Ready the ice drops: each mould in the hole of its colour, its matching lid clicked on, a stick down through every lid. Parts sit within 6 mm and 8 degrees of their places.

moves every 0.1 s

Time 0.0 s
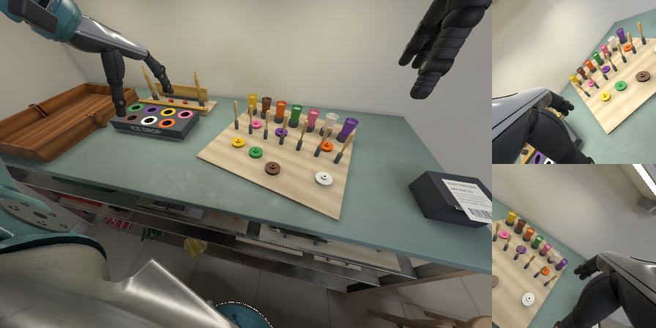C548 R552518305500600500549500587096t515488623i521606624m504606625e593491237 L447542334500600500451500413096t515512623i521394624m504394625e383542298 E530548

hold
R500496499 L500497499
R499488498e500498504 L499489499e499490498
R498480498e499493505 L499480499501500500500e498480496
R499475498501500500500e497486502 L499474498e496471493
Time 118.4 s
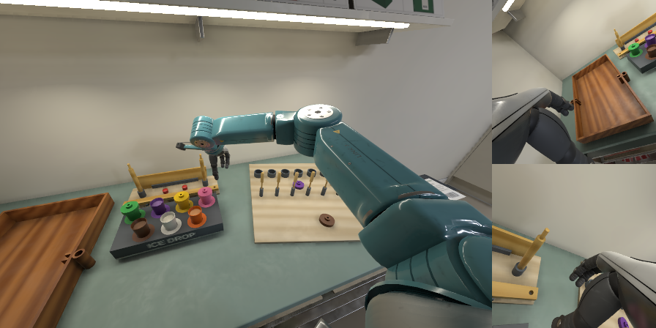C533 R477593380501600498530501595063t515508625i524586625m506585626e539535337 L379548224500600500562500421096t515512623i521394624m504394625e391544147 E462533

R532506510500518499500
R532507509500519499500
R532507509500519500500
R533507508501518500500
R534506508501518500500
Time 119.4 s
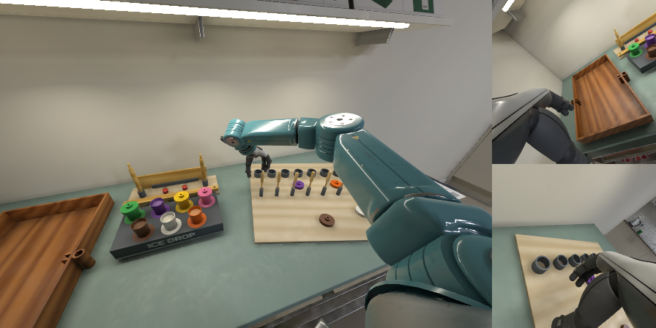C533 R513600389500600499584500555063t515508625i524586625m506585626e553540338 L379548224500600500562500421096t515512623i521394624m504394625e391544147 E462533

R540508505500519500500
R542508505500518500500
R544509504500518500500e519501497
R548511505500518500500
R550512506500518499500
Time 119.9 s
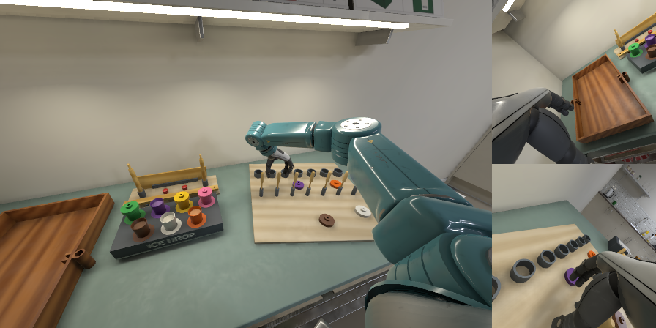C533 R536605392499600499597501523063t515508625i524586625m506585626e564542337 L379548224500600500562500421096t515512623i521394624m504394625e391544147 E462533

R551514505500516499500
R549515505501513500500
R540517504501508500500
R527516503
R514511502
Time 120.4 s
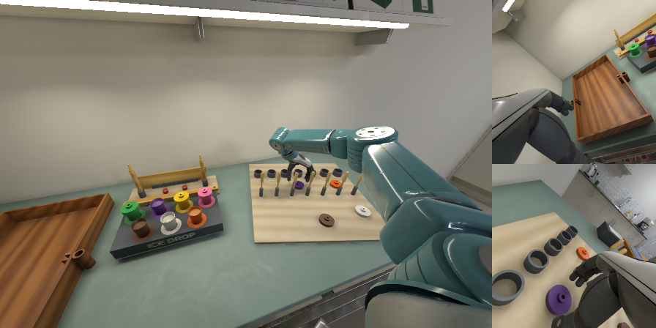C533 R558614394500600500600500504063t515508625i524586625m506585626e572546335 L379548224500600500562500421096t515512623i521394624m504394625e391544147 E462533

hold
hold
hold
R500507499t500504500i500495500m500495500
R500514499
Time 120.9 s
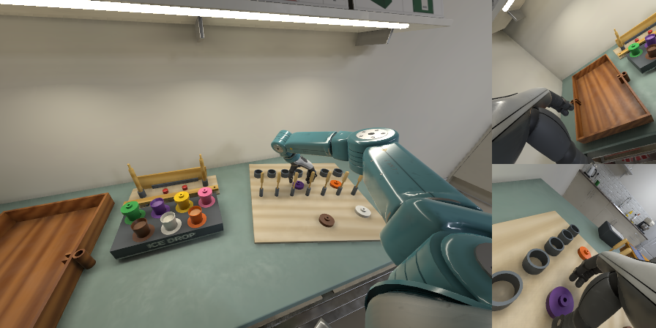C533 R560617394500600500600500504058t515510625i524583625m506583626e573547335 L379548224500600500562500421096t515512623i521394624m504394625e391544147 E462533

R500515499t500504500i500495500m500495500
R499512500t500504500i500495500m500495500
R499508500t500504500i500495500m500494500
R500504500t500504500i500495500m500494500
Rt500504500i500495500m500495500
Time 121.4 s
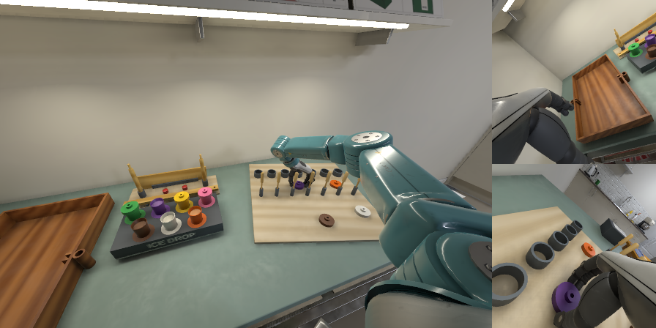C533 R560621394500600500600500504046t515514625i524576625m506576626e572549335 L379548224500600500562500421096t515512623i521394624m504394625e391544147 E462533

Rt500500499i501500500m500495500
Ri500501500m500495500
Rt500502500i500499500m500499500
Rt501507500i499496500m500498499
Rt501512499i499494499m500496498
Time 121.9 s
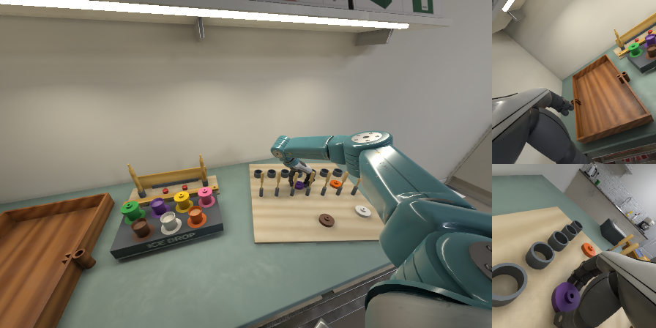C533 R560621394500600500600500504045t515515624i524575626m506574625e572549335 L379548224500600500562500421096t515512623i521394624m504394625e391544147 E462533

Rm500495499
Rt500511499i500493499m500494499
hold
hold
Ri499495499
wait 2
R498487500
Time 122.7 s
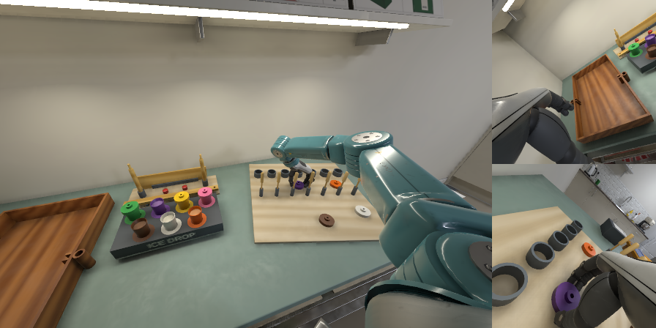C533 R560621394500600500600500504043t515515624i524574625m506573625e572549335 L379548224500600500562500421096t515512623i521394624m504394625e391544147 E462533

R495472500500499500500
R484461499500496500500
R472459497500493500500
R460465497500489500500
R453474496499487500500
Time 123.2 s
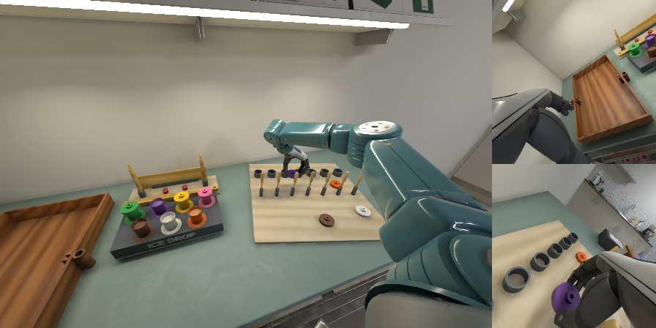C533 R548603393500600501599500514043t515515624i524574625m506573625e571543335 L379548224500600500562500421096t515512623i521394624m504394625e391544147 E462533

R448483496499485500500
R446489496500483500500
R446493496500482500500e471492505
R447495495500482500500
R448496494500482500500
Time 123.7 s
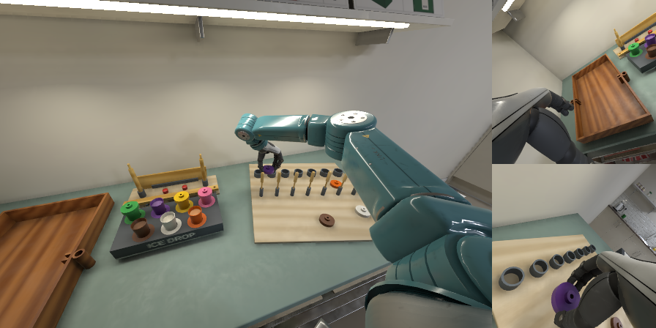C533 R520597390500600500590500543043t515515624i524574625m506573625e557538338 L379548224500600500562500421096t515512623i521394624m504394625e391544147 E462533

R450497494500481500500
R452498492500481501500
R453498490500481501500
R454497489500481500500
R454497487500481500500
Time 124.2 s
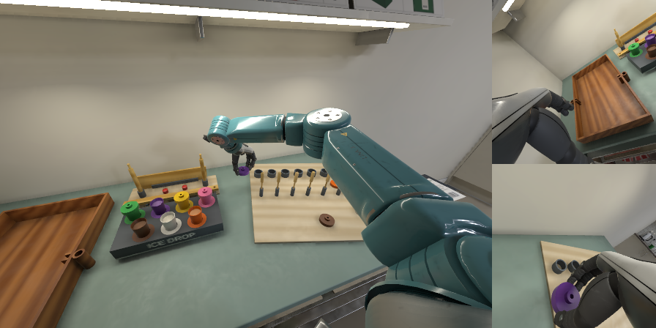C533 R495595386500600500570500572043t515515624i524574625m506573625e543537338 L379548224500600500562500421096t515512623i521394624m504394625e391544147 E462533

R455497485500481501500
R455498483500481501500
R455498482500482500500
R455497480500482500500
R454497477500481500500
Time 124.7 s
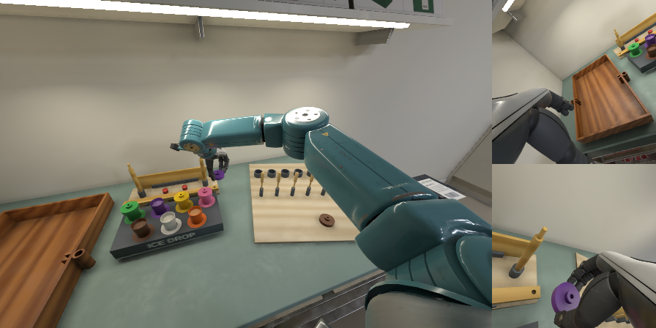C533 R471594376501600500541500591043t515515624i524574625m506573625e531536336 L379548224500600500562500421096t515512623i521394624m504394625e391544147 E462533

R454497475500481501500
R453497473500482501500
R453497471500483500500
R453498470500484500500
R454499471500486501500
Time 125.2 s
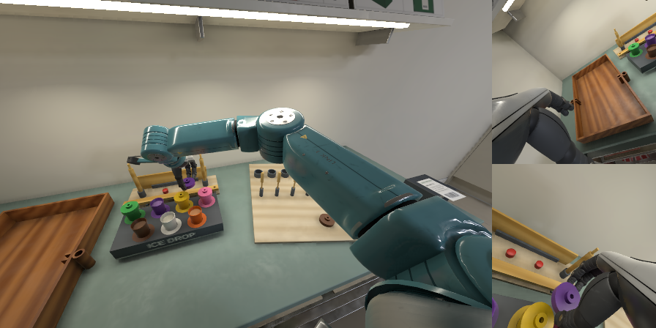C533 R446592362501600500510500600043t515515624i524574625m506573625e516536330 L379548224500600500562500421096t515512623i521394624m504394625e391544147 E462533

R454501471500488501500
R456504472500490500500
R465508478
R476510485
R488507492500500501500
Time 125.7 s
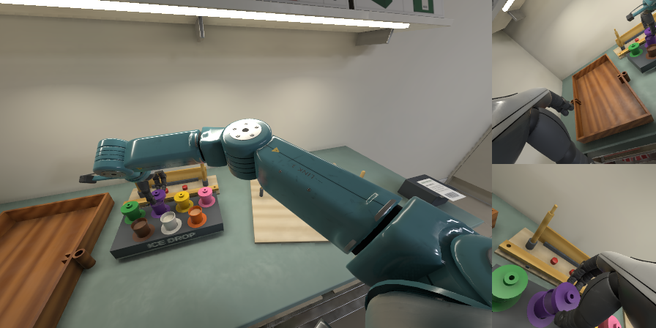C533 R426595349501600500496500600043t515515624i524574625m506573625e500539320 L379548224500600500562500421096t515512623i521394624m504394625e391544147 E462533

hold
hold
R500500501
hold
hold
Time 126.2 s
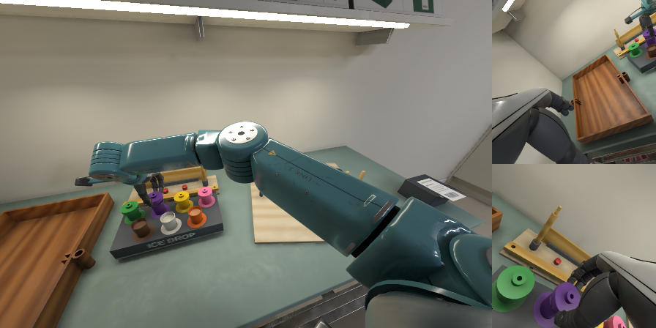C533 R425596348500600500496500600043t515515624i524574625m506573625e499539319 L379548224500600500562500421096t515512623i521394624m504394625e391544147 E462533

R500505501498500499500
R499510502497500498500
R499511501498499498500
R500509500
R500507501500500500500
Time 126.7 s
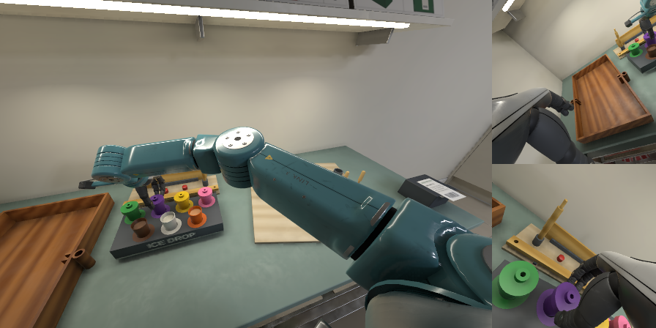C533 R425600349502600497495503600043t515515624i524574625m506573625e498542318 L379548224500600500562500421096t515512623i521394624m504394625e391544147 E462533

R500506501
hold
hold
hold
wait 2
R500503500t502518497i499492499m500492498
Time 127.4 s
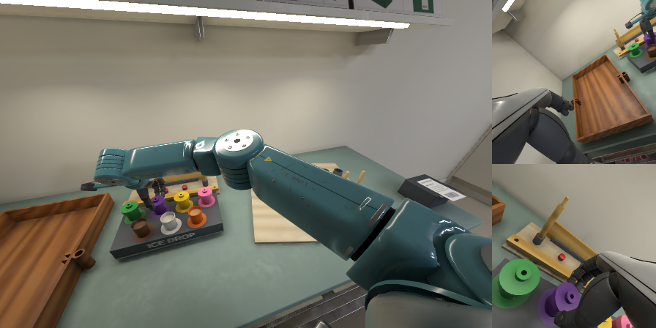C533 R425601349502600497495503600043t515515624i524574625m506573625e497543318 L379548224500600500562500421096t515512623i521394624m504394625e391544147 E462533

R500506500t502524495i499489498m500489497
R500509500t502525495
R500510500t502526495i499488498m500488497
R500510500
Ri498488498
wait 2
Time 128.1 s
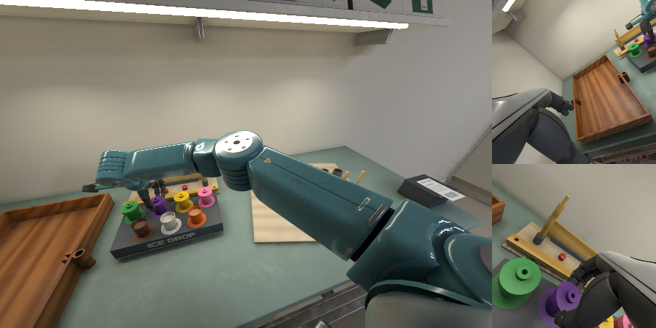C533 R424602350502600498496502600042t515516624i524573625m506572625e497543319 L379548224500600500562500421096t515512623i521394624m504394625e391544147 E462533

R500504499t501513498i499494499m500494498
R500500499t501500500i501500500m500499500
Rt500499500i500501500m500501500
R500501500t500499500i500502500m500502500
Rt500499500i500502500m500502500
